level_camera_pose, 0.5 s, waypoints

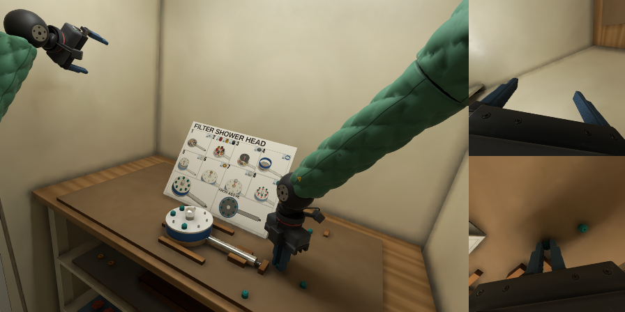R 175 455 537, 0 100 0, 53 0 -85, 14. L -464 15 898, 28 22 93, -58 82 -2, 110. Base. Camera 486, 4 32 95, 99 -12 0
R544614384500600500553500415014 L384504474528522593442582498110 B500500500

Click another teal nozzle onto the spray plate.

R524600394500600500553500415000
